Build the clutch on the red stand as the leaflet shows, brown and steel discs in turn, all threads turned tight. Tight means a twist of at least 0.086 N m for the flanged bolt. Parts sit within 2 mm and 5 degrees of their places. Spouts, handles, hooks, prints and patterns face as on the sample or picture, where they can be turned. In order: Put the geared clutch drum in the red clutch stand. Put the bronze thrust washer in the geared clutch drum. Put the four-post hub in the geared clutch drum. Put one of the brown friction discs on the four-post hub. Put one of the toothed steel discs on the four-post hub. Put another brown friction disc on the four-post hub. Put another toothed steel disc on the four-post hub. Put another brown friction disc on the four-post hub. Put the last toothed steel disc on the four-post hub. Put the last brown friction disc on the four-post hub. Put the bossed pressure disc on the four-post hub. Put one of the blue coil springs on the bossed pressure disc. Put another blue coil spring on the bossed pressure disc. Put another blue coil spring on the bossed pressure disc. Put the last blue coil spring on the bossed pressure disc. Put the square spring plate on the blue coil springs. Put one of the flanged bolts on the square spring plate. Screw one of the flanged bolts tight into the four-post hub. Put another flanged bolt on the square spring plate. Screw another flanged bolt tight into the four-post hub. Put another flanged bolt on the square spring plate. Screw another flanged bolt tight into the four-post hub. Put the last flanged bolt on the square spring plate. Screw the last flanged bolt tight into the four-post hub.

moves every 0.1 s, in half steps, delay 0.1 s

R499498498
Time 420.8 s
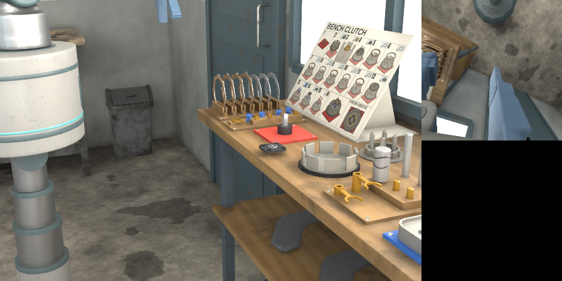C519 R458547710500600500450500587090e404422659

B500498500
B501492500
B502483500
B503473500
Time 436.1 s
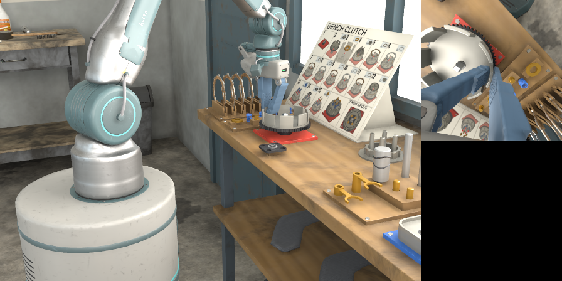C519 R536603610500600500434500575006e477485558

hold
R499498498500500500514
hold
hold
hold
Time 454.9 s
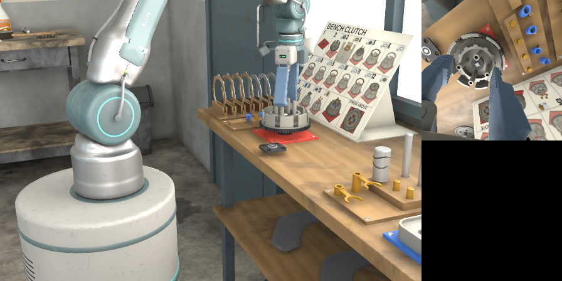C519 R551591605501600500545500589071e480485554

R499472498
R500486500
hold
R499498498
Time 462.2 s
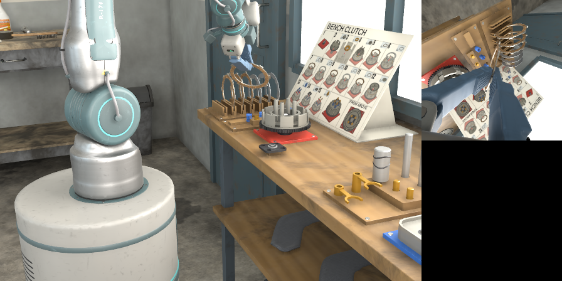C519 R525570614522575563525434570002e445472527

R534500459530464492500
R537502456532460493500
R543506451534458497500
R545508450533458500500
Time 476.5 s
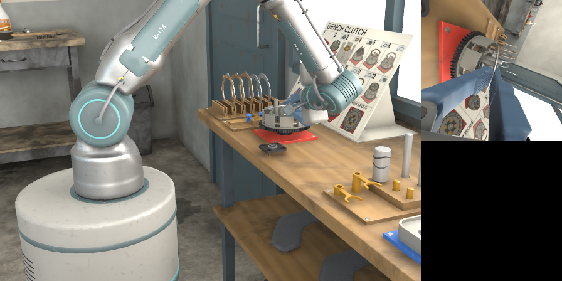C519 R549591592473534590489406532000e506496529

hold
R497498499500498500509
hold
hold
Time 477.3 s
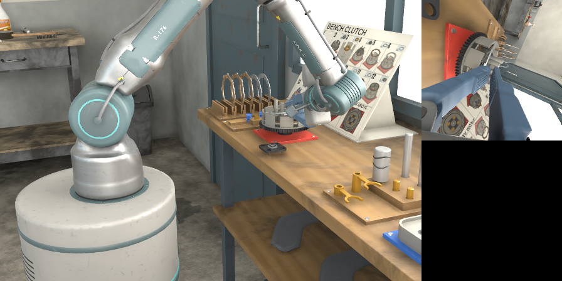C519 R550591588472534590489406532005e506496528

R503496488478500491500
R498498496463498487500
R495500503449498482500
R496502502443500478500
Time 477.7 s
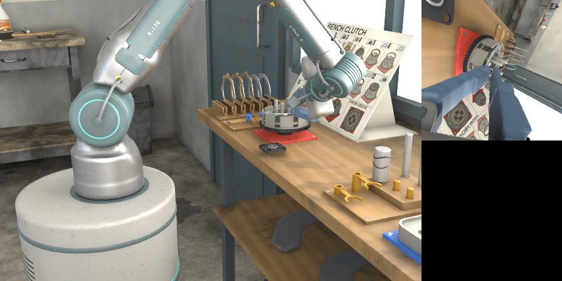C519 R551591586475556579482417553005e497490530

R498502501440500478500
R499500498439500478500
R501500497440502480500
R499500498442502481500
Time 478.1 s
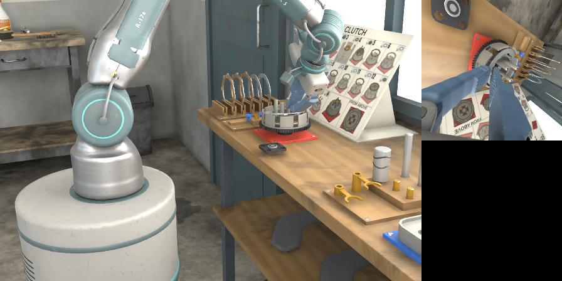C519 R551592586486587548472450582005e483482536

R500498500452502483500
R500496500463500487500
R499498498479500492500
R497498499
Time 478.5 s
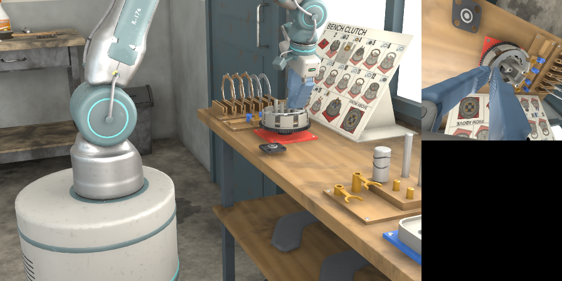C519 R551592586494597522469477592005e479481541

R497498499497502499500
hold
R498498501500500500500
hold
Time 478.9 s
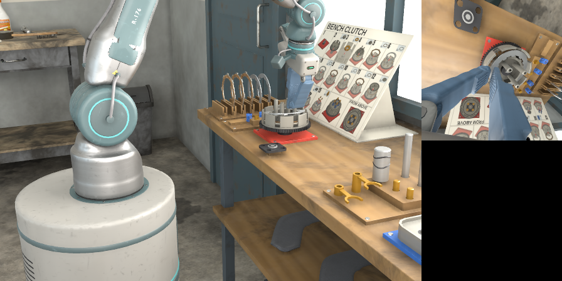C519 R551592586494598521470478593005e478481541

R499498498
R503496501497488499500
R508492507494472496500
R512494512490454494500
R516496515488442493500
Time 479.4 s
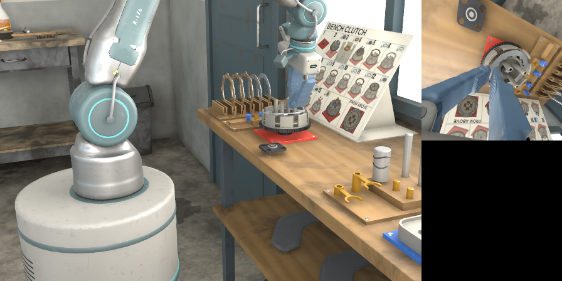C519 R552591587493598518458481589005e480482543

R513498514490446494500
R512502512492458493500
R507500505496476495500
hold
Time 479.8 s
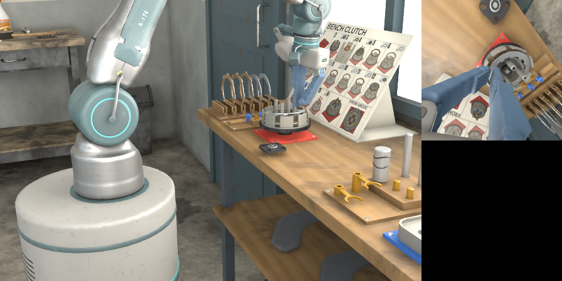C519 R555592590494599509429489569005e483484547

R499498498500498500500
hold
hold
R499506498
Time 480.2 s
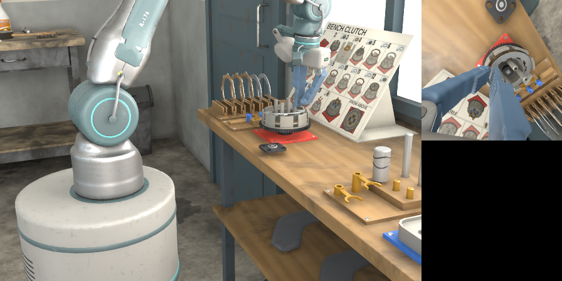C519 R556592590493599508427490568005e484485547

R499518498499500498500
R499522498
R498516501
R500510500
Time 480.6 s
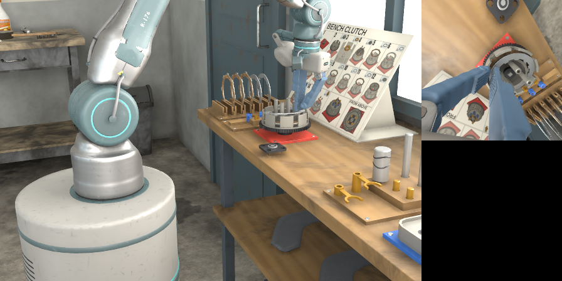C519 R556595590494600508427490568005e485485547

R497510499
R499506498500498500500
R501502497500496500500
R505500496500494500500
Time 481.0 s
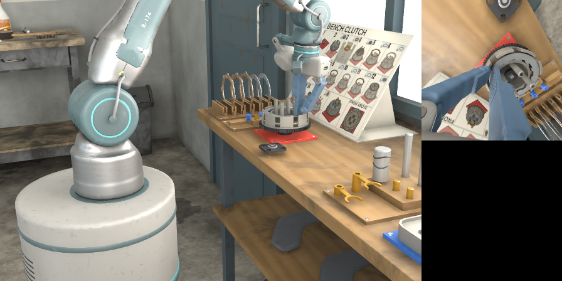C519 R556597590494600508427490567005e486486548

R505498496500494500500
R503498496
hold
hold
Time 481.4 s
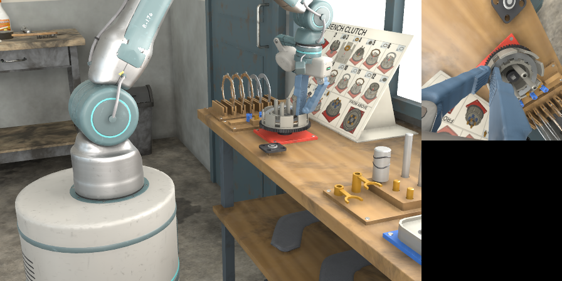C519 R557597589494600507425490565005e486486548

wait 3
R499496498
hold
R499498498
hold
hold
R497480499500500500504
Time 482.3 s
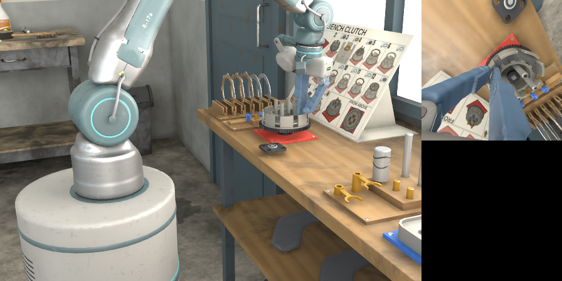C519 R557597589494600507425490565005e486486548

R496460502502502499500
R491448509502508499500
R483448519500514500500
R472452542497528499500
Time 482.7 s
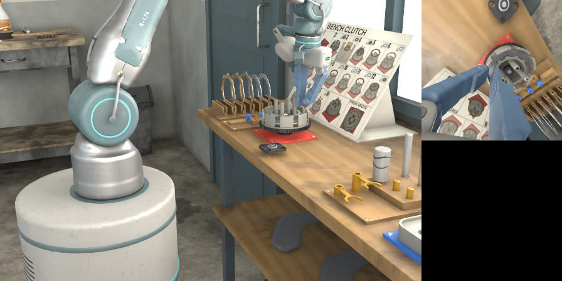C519 R556589591494599508428490569008e482484546

R460456564497546499500
R447462583497566499500
R438468592498580501500
R436476593498588501500
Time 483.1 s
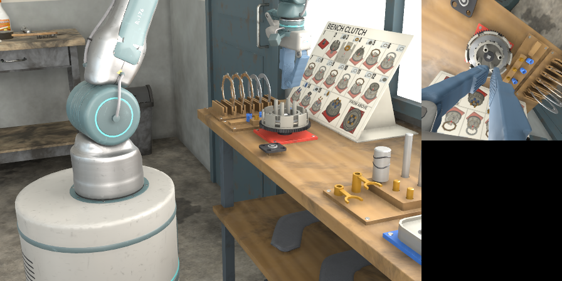C519 R546581607498600507464493593008e475482550

R438480587497590499500
R439486585497592499500
R440488584496592502500
R441492586497592504500
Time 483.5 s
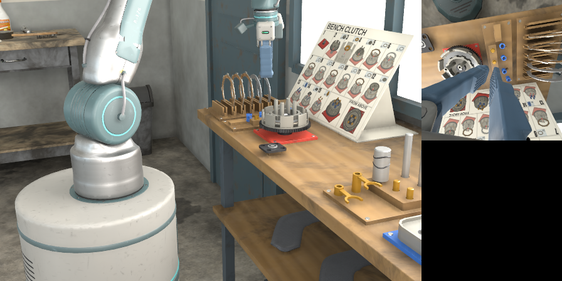C519 R533578625502600503527496596008e470482557

R441494586499592503500
R437496590498590501500
R435498591498586501500
R439502589501574502500
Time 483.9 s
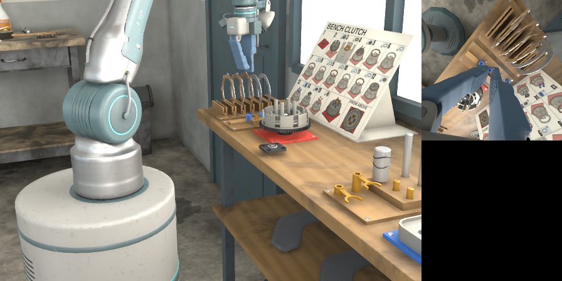C519 R521578644502600499579499561008e469487568

R445504580501560502500
R457504558501542502500
R470504539501526502500
R486502518503512501500
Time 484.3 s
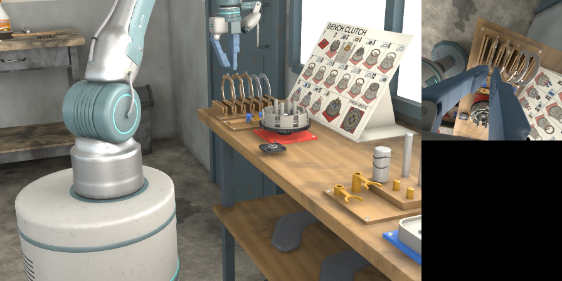C519 R512579658501600498594500533008e468491577

R495500504503504501500
hold
hold
hold
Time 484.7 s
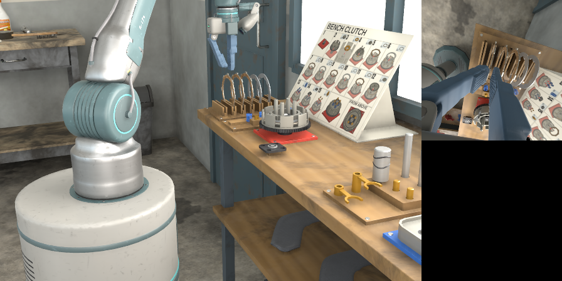C519 R511579659501600499595500531008e467492578

hold
R502496495
hold
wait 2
R498514496
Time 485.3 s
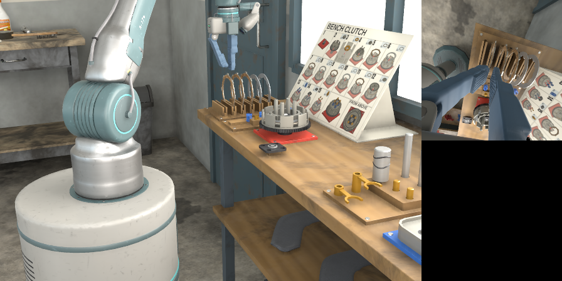C519 R512579658501600499595500531008e468491577

R498530496
R498540496
R499534498
R498526496
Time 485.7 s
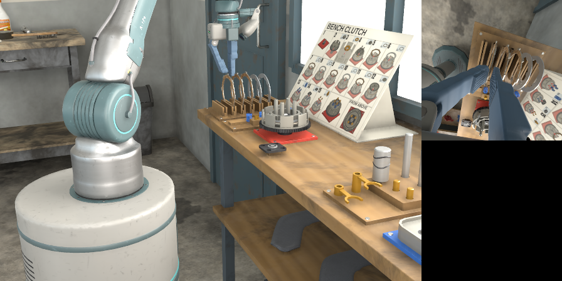C519 R512586658501600499595500531008e468493579

R496518495
hold
hold
hold
